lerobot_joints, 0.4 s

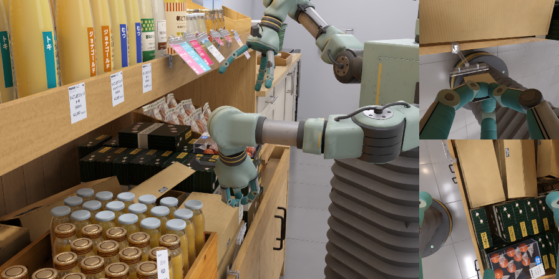R joints 4 121 23 139 -92 78 -59, 350 -314 493, 43 4 -90, 7 -100 -1, 142, tips 0 -82 147, 71 41 147, -71 41 147. L joints 80 2 -80 51 -109 109 -92, 530 -76 258, -35 -36 -86, -17 -88 44, 0, tips 0 5 145, 5 -4 146, -7 -5 146. Torso joints 312. Camera 1102 805 704, -47 -84 -28, -87 49 0
{"right_j1.pos": 4.4, "right_j2.pos": 120.6, "right_j3.pos": 23.0, "right_j4.pos": 139.1, "right_j5.pos": -92.4, "right_j6.pos": 78.3, "right_j7.pos": -58.6, "right_grip.pos": 100, "right_thumb_x.pos": 0.0, "right_thumb_y.pos": -81.8, "right_thumb_z.pos": 146.7, "right_index_x.pos": 70.7, "right_index_y.pos": 40.8, "right_index_z.pos": 146.7, "right_middle_x.pos": -70.7, "right_middle_y.pos": 40.8, "right_middle_z.pos": 146.7, "left_j1.pos": 80.1, "left_j2.pos": 1.6, "left_j3.pos": -79.8, "left_j4.pos": 50.6, "left_j5.pos": -108.6, "left_j6.pos": 108.6, "left_j7.pos": -91.7, "left_grip.pos": 0, "left_thumb_x.pos": 0.0, "left_thumb_y.pos": 4.5, "left_thumb_z.pos": 145.3, "left_index_x.pos": 5.2, "left_index_y.pos": -3.6, "left_index_z.pos": 145.6, "left_middle_x.pos": -6.6, "left_middle_y.pos": -4.7, "left_middle_z.pos": 145.9, "t1.pos": 312.0}

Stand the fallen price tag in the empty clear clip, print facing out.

{"right_j1.pos": 4.5, "right_j2.pos": 120.6, "right_j3.pos": 23.0, "right_j4.pos": 139.0, "right_j5.pos": -92.4, "right_j6.pos": 78.3, "right_j7.pos": -58.7, "right_grip.pos": 100, "right_thumb_x.pos": 0.0, "right_thumb_y.pos": -81.8, "right_thumb_z.pos": 146.7, "right_index_x.pos": 70.7, "right_index_y.pos": 40.8, "right_index_z.pos": 146.8, "right_middle_x.pos": -70.7, "right_middle_y.pos": 40.8, "right_middle_z.pos": 146.8, "left_j1.pos": 80.2, "left_j2.pos": 1.0, "left_j3.pos": -81.2, "left_j4.pos": 52.4, "left_j5.pos": -110.8, "left_j6.pos": 107.4, "left_j7.pos": -88.6, "left_grip.pos": 29, "left_thumb_x.pos": 0.0, "left_thumb_y.pos": -23.3, "left_thumb_z.pos": 123.6, "left_index_x.pos": -27.8, "left_index_y.pos": 15.5, "left_index_z.pos": 111.6, "left_middle_x.pos": 27.2, "left_middle_y.pos": 15.9, "left_middle_z.pos": 111.9, "t1.pos": 312.0}
